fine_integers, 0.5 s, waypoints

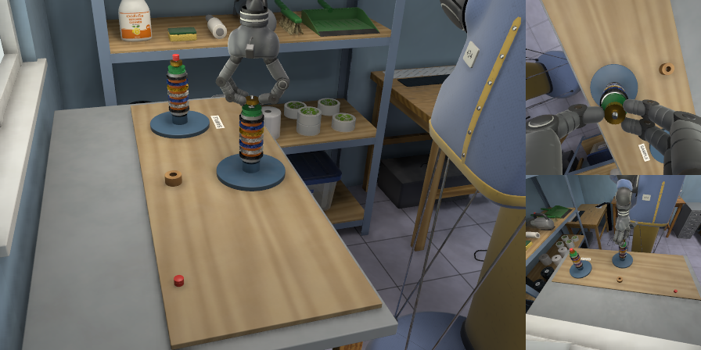R 612 -135 200, 0 1 -100, 96 -27 0, 25, tips 0 -25 158, 15 23 160, -15 23 160. Base. Camera 732 974 668, -11 -85 -51, -99 12 2
61201,-13472,19964,-24921,-18989,-110,2546,0,-2485,15824,1517,2334,15994,-1517,2288,15980,0,0,0

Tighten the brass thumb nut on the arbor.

61197,-13416,19933,-26556,-16719,-41,617,0,-1451,15281,1517,1318,15582,-1517,1300,15581,4,4,0
